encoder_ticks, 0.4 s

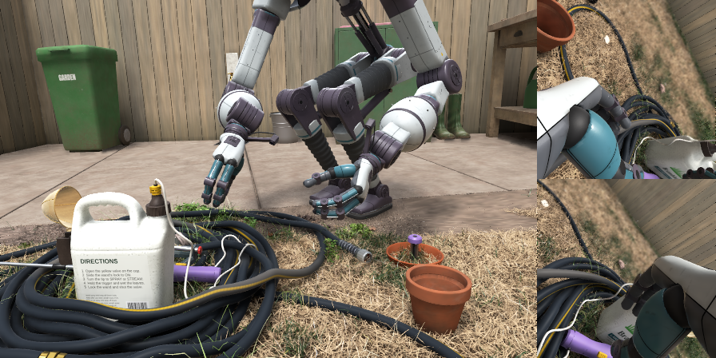R joints 69 10 -65 89 -12 -49 26, 717 201 229, 38 -7 -92, 66 71 22, 49, tips 21 24 153, 30 93 154, 6 93 155. L joints 9 9 13 107 47 -9 74, 532 359 232, 84 -51 -19, -37 -79 48, 59, tips 22 -18 153, 30 -97 155, 6 -98 154. Torso joints 89. Camera 1160 1026 494, -57 -79 -23, -80 60 -4
2830,2167,1310,3062,1909,1493,2338,49,21,24,153,30,93,154,6,93,155,2146,2149,2191,3261,2582,1946,2889,59,22,-18,153,30,-97,155,6,-98,154,89

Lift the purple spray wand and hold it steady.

2881,2092,1259,2905,1917,1480,2267,49,22,24,153,30,93,154,6,93,154,2148,2143,2194,3261,2578,1938,2888,59,22,-18,153,30,-97,155,6,-98,154,89
